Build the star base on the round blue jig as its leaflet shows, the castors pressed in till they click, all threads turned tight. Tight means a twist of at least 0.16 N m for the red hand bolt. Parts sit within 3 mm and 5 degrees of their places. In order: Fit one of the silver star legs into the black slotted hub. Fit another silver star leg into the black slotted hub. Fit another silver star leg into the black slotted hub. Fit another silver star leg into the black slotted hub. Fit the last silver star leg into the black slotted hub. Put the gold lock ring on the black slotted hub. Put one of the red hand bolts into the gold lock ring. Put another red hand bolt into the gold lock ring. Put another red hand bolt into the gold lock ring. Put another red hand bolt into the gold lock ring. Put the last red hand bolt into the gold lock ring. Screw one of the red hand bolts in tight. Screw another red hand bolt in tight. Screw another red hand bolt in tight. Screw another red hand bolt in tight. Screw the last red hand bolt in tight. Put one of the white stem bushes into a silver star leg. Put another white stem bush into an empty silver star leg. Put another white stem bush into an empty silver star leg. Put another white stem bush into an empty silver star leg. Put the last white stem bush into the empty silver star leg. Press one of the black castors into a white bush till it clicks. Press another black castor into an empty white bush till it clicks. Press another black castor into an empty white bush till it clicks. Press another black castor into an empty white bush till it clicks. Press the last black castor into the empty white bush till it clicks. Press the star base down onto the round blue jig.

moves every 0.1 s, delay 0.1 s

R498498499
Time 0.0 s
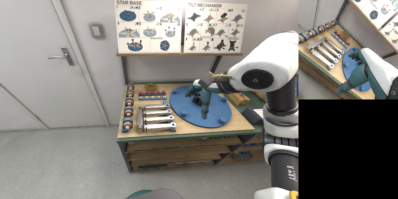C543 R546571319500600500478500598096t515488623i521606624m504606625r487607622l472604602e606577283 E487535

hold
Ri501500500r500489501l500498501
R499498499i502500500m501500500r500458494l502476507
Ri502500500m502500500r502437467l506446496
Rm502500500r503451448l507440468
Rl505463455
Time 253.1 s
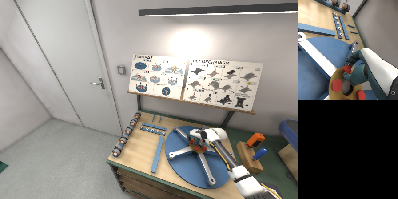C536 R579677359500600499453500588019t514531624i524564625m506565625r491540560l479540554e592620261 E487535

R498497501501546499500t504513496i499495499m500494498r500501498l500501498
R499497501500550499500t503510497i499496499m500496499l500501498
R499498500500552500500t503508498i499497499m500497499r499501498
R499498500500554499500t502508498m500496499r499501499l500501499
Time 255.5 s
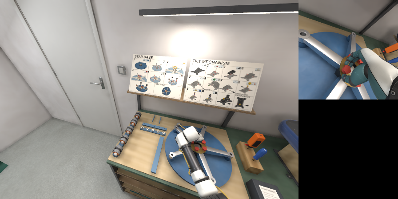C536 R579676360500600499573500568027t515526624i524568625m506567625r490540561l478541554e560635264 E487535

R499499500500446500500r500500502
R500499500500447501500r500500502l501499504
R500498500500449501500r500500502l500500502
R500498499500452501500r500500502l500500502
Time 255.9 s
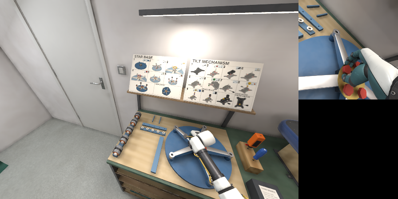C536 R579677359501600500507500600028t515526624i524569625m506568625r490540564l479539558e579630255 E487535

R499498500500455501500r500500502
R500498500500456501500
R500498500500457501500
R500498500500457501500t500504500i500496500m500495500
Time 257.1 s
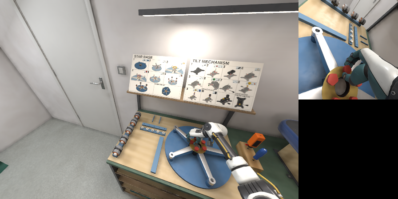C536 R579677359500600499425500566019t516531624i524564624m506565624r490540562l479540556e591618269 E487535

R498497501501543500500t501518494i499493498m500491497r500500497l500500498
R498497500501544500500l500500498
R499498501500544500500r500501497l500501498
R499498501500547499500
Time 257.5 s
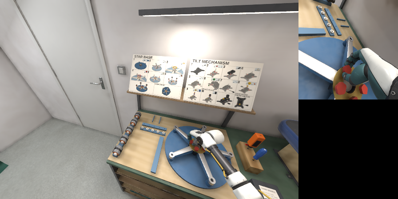C536 R579677359500600500476500597020t516530624i524565624m506566625r490540559l479540553e589623257 E487535

R499498500500551499500
R499498500500553499500r499501499l500501499
R500498500500554499500
R500498500499554499500t502522493i498490498m500488496r500501499l500501499
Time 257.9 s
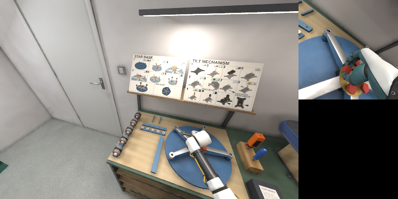C536 R579677360499600500545500589020t516530624i524565624m506565625r490542557l478541552e574633256 E487535

R500498500499553499500
R500498499499553500500t501516495i499493498m500491497r500501499
R500498499500553500500t501513496i499495499m500494498
R500498499500554500500t501511497i499496499m500495498
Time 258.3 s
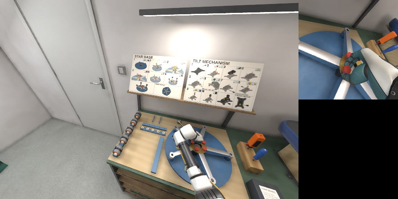C536 R579677360499600500594501535020t516530624i524564625m506565625r490543556l478542551e557634268 E487535

R499498498499554499500t501510497i499497499
R499498498499553500500
R499498498500550500500t500508498i500498499m500496499
R499497498500534500500t500503500i500499500m500498500
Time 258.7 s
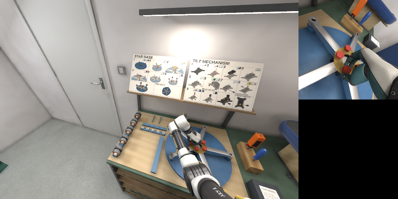C536 R579677360500600500592500461021t517529624i523565625m506565625r490543556l478542551e548626286 E487535

Rt500499500i500501500m500501500
Rt500497500i500503500m500503500
R499498498500500500500
hold
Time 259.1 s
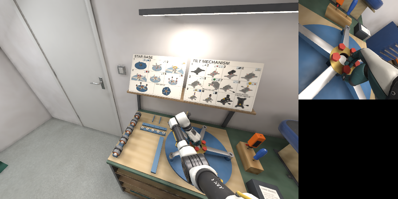C536 R579676359500600500582500443026t517527625i524567625m506567625r490543556l478542551e547620294 E487535

hold
Rt500499500r500500501l500500501
R499498500500490500500t499499500r500500503l501498503
R499498499500471500500r500499503l501497504
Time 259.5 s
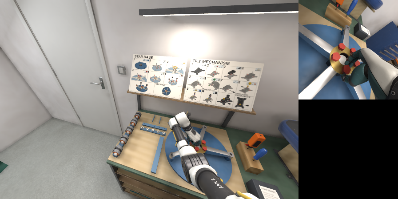C536 R579676359500600500582500443028t517526624i524568625m506568625r490543557l478542552e547620294 E487535

R499499498500456500500r500498506l501497504
R499499497501449500500r500498505l500499505
R500498498501448500500t499500500r500500504l500501503
R500498498500448500500r500500502l500501503
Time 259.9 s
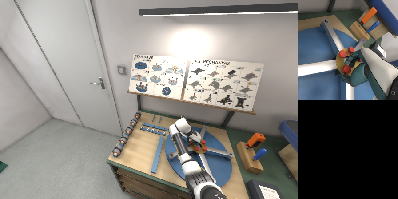C536 R579677359500600500600500501028t516525624i524568625m506569625r490540563l479538558e549630281 E487535

R500498499500448500500r500500502
R499498499500448500500i500501500
R500498499501448500500
R500499499501447500500r500500501
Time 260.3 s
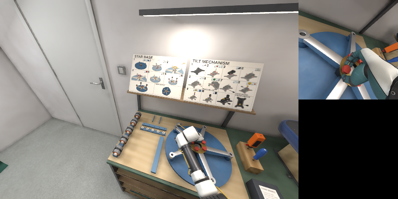C536 R579676359500600499574500568028t515525624i524569625m506568625r490541565l479539560e560635264 E487535

R500499500500447500500m500502500
R500499500500448500500m500501500
R499498500500450501500
R500499499500453501500
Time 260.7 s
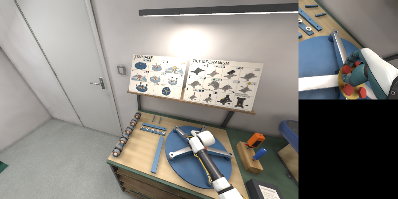C536 R579677359501600500509500600029t515525624i524569625m506569625r490540566l479539560e578631255 E487535

R500498500500456501500
R500499500500457501500
R500498500499456501500t500501500m500499500
R500498500499456501500t500505500i500496500m500495500
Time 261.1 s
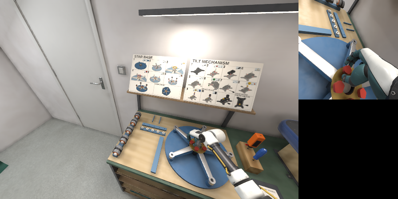C536 R579677359501600500448500586029t515525624i524569625m506569625r490541566l479539560e591622259 E487535

R500497501500456501500
R499497501500462501500t500503500m500501500
R498498500500478500500t501510497i499497499m500495498r500500499l500500499
R498498499500499500500t501525491i498491497m500489495r500500497l500500497
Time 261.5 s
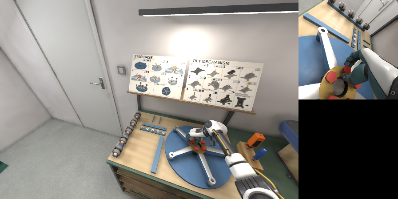C536 R579676359500600500411500545024t516527625i524566625m506567625r490540566l479539560e590617272 E487535

R499498499500522500500t502533486i498486496m499484494l501500497
R499498500500538500500t502531487i499488496m499487494r500500497
R499497500500544500500t503530488i499487496m499486494r500500497l501501498
R499498500500545500500t501522492i499491497m500489496l501500498
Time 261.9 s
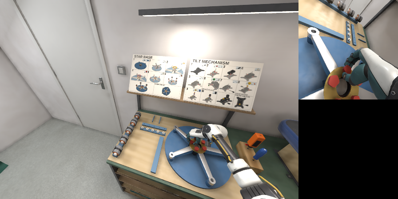C536 R579677359500600500431500572019t516530624i524564625m506565625r490540562l479539557e592618267 E487535

R499498500500544500500t501516495i499494498m500492497r500500497l500500498
R499498500500544500500t500514496i499496499m500494498l500500498
R499498500500544499500t500511497i499497499m500494498r500500497l500500498
R500498500500547499500t500510497l500501498
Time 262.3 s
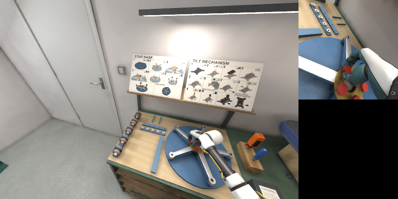C536 R579677359499600500485500599020t516530624i524564625m506565625r490540559l479540554e588625256 E487535

R500498500500551499500t501512497i499496499r500501498l500501498
R500498500500553499500t501511497
R500498499500553499500t501513497i499495499m500493498r499501499l500501499
R500498499500552499500r499501499
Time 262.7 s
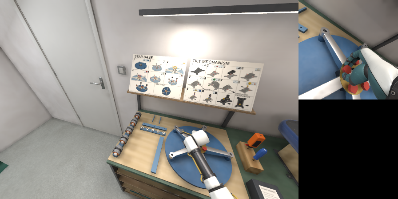C536 R579677360499600500553500585021t516530624i524565625m506566625r491541557l479541552e571633257 E487535

R501498499500552499500
R500498499500552499500t501512497r500502499
R500498499499552500500t500509497i499496499m499494498
R500498498499552500500t500508497i499497499m499495498
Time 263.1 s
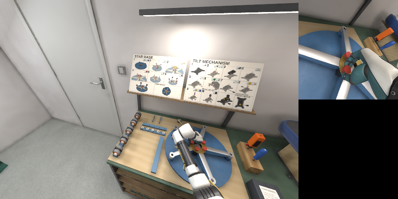C536 R579677360500600501596500527021t517530625i524565625m507566625r490543556l478542551e555634269 E487535

R500498498500552500500t500508498
R500498498500552499500t500509498
R499497498500546500500t500507499i500498500m500497499
R499497498500528500500t500502500i500499500m500499500
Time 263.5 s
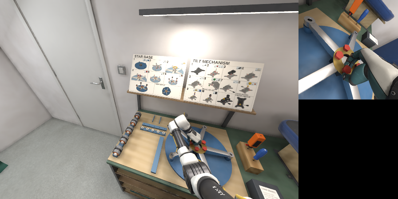C536 R579677359500600500590500456021t516529624i523565625m506565625r490543556l478542551e547625288 E487535

R499498498500503500500t500498500i500501500m500502500
R499498498500476500500t500497500i500503500m500503500
R499498498500457500500m500502500
R499498498500449500500
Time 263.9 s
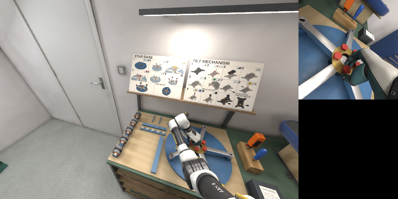C536 R579676359500600500592500462026t516526625i524567625m506568625r490543556l478542551e547623290 E487535

R499498498500448500500i500499500r500499502l500499502
R500499499500448500500t499499500i499500500r500500504l500499503
R500499499501448500500i500501500m500501500r500499504
R499498499501448500500
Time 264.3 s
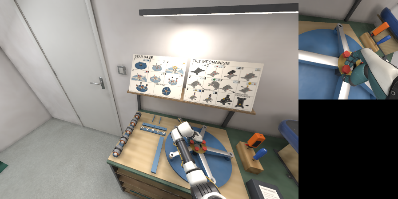C536 R579677359500600499594500533028t516525625i523568625m506568625r490543559l478541553e553633273 E487535

R499498499501448500500r500500502l500500502
R500498499500447500500r500500502
R500499500500447500500
R500499500500448500500r500500502l500500502
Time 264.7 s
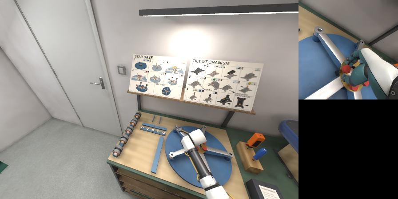C536 R579676359501600499547500588029t515525625i524569625m506569625r490542562l478541556e568634259 E487535

R499498500500449501500
R499498500500452501500r500500502
R500498500500455501500l501500501
R500498500500457501500r500499501
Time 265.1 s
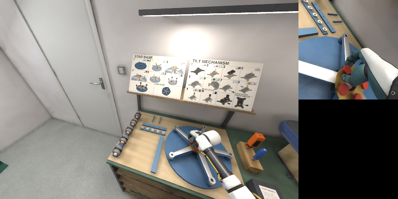C536 R578677359501600500479500598029t515525625i524569625m506569625r490542564l478540557e586626256 E487535

R500498500500457501500r500499501
R500498501500457501500t500504500i500496500m500495500r500498502l501499502
R500498501499456501500
R499497500499459501500i500496500m500501500l500499501
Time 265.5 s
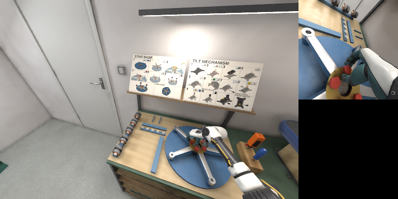C536 R579677359501600500427500568025t516527625i524567625m506567626r490540566l479540559e592619264 E487535

R498497499500475501500t500510497i499497499m500496498r500500499l500500499
R499497499500494500500t501520493i499493497m500492496r500500497l500500497
R499498500500518500500t501524491i499491497m500489496
R499498500500536500500t502526490i499489497m499488496r500500497l501500497
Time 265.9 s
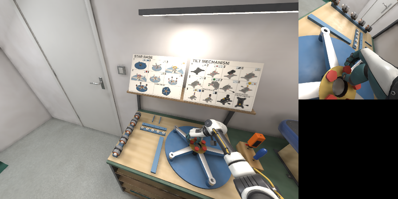C536 R579677359500600500411500546020t516530624i524564624m506566624r490540564l479539558e589617273 E487535

R499497500501544500500t502528488i498488496m499487495r500500497
R499497500501545500500t501522492i498491497m499490496r500500497l501501498
R499497501501544499500t500516495i498494498m500492497r500500497l500500498
R499497501500543499500t500514495i499495498m500493497r500500497l500500498
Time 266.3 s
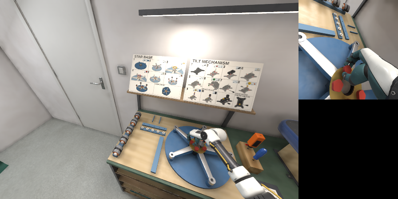C536 R579677359500600500453500588019t517531624i524564624m506566625r490540561l479540555e592620261 E487535

R500498501500544500500t499513496i499496499l500500498
R500498500500547500500r500501498l500501498
R500497500500551499500t500515496i499495499
R501498500500553499500l500501499
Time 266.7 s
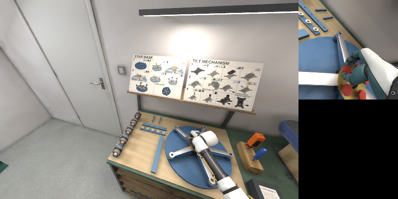C536 R578677359499600500515500599020t516531624i524565625m506566624r491540558l479540552e582629255 E487535

R501498500500553499500i499494498r499501499l500501499
R501497499500552499500t499514495
R501497499499552499500r500501499
R501498498499553499500
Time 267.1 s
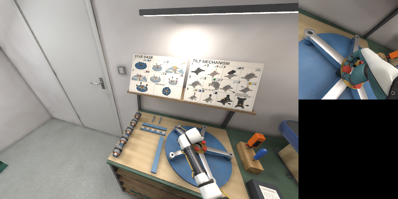C536 R579677359499600500578501563020t517531624i524565625m506566624r490541557l478542551e563635261 E487535

R501497498499552499500t499517494i499492498m500491497r500502499
R501497497500552499500t500522492i498490497m500489496
R501497497500552499500t500526490i498488497m500487495
R501497497499553500500t500525490i498489496
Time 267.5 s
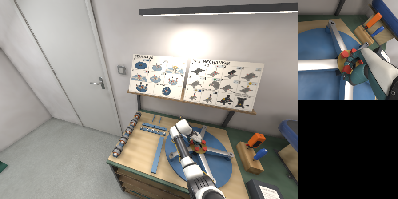C536 R579677359500600501600500495019t517531624i524564624m506566624r490543556l478542551e551631277 E487535

R500497496499549500500t500520493i498491497m500490496
R499497496499531500500t500507498i499497499m500497499
Rt500499500i500502500m500501500
R499497496500502501500t500498500i500503500m500503500
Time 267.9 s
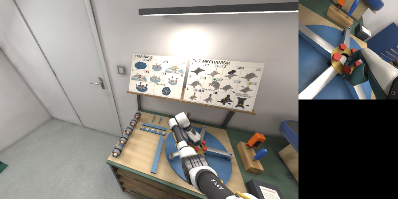C536 R579677359501600500582499443020t517530624i524565625m507566625r490543556l478542551e546620293 E487535

hold
Rm500501500
Rm500499500
hold
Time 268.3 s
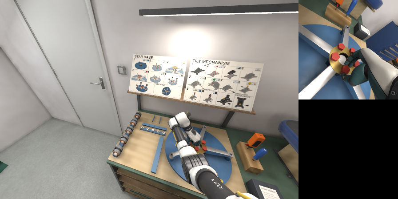C536 R579676359500600500582500443026t518527624i524567625m507568624r490543556l478542551e547620294 E487535

R500499500500500500500t499501499
R500498499500496500500i500499500
R499498499500477500500
R499499498500456500500t500502500
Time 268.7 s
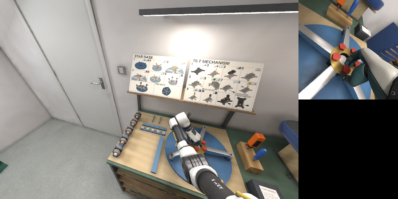C536 R579676359500600500585500447025t517527624i524567625m507567624r490543556l478542551e547620294 E487535

R499499497500445500500
R499498497501442500500t500501500
R500498499501442500500i500499500
R500498499501441500500
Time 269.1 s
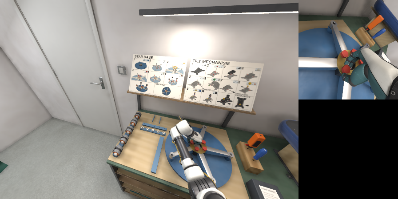C536 R579677359500600500598500520024t517528624i524567625m507567624r490543556l478542551e551632276 E487535

R499498499500442500500
R499498499500442500500t500500501
R499499500501442500500t500500501
R499499500501442501500t500499500i499497499
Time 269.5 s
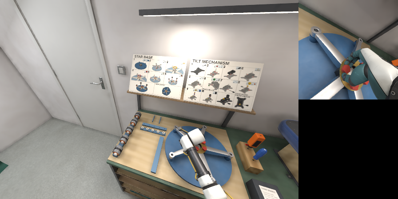C536 R579676359501600499552500585024t517528624i524567625m507567624r490543556l478542551e566635259 E487535

R499498499500447501500t500500499
R500498499500451501500m499500500
R500498500500454501500i500497499
R500499500500456501500
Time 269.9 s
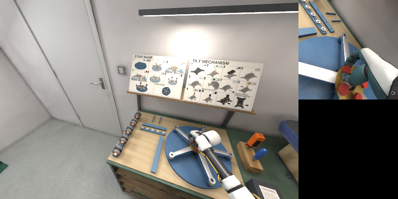C536 R579677359501600500481500598024t517528624i524566624m506568625r490543556l478542551e585627255 E487535

R500499500500457501500t498500501i500502501m500497501r500498507l501498506
R500498500499457501500t500514497i499495499m500493498r500497509l501498508
R500498500499456501500t503535485i497484495m500483493r500499505l500499505
R499497500500461501500t504536483i497482494m500482491r500501498l500501498
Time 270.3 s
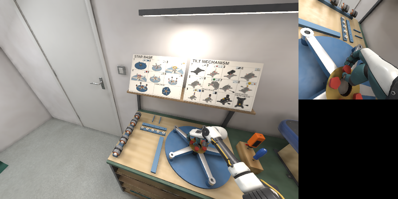C536 R579677359501600500428501569020t516531624i524565624m506566625r490540563l479539557e592619264 E487535

R498497500500476501500t503533485m500482492r500500497l501500498
R497497500500497500500t502533484i498482494m500481492r500500497l501501498
R498497499500520499500t502533484i498483494m499482492r500500497l500501498
R499497499500537499500t502532485i498485495m499484493l500500498
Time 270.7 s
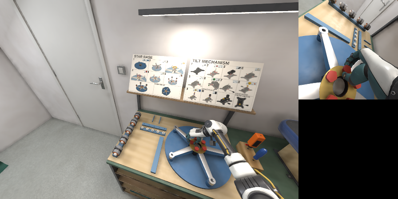C536 R579677359500600500414501551018t517531624i523564624m507565625r490541560l479541555e589617272 E487535

R499497499501544500500t501524490i498490497m499488495r500501497l500500498
R498497500501544500500t501518494i499492498m500491497l500501498
R498497500501543500500t500512497i499495499m501494498r499501498l500501498
R499497500501544500500t500507498i500497499m501496498l500501498
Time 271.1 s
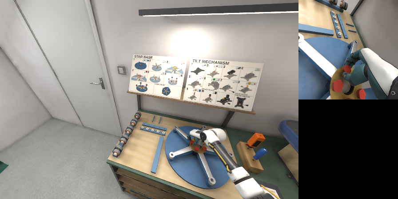C536 R579677359500600499457501590019t515531624i524565625m505566625r490542557l478541552e592621260 E487535

R499498500501545500500i499498499r499501499
R499498500500549500500t501505498i499499499m500495498
R500498500500553499500t501507498i499497499m500494498r500501500
R500498500500557499500t502514496i499493498m500491497l500500501
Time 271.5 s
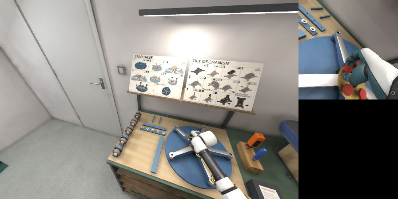C536 R579677359499600500521500598021t515530624i524566625m506567625r490543556l478542550e581629255 E487535

R500498500500559499500t503523492i499488497m499488495r500500501
R500498500500559499500t502522492i498489497
R500498500499558499500m500489496
R500497499499558499500t502520493i498491497m500491497r500500499
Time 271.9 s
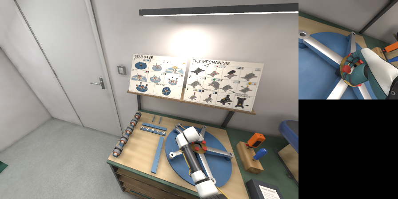C536 R579677359499600500586500552019t516531624i524565625m505565624r490543557l478542551e560635263 E487535

R500497499500558499500t502519494i499491498m500492498
R500498499500559499500t501517495i499492498m500493498
R500498498500558500500t501515496i499493499m500494498
R500497498500548500500t501509498i499497499m500497499
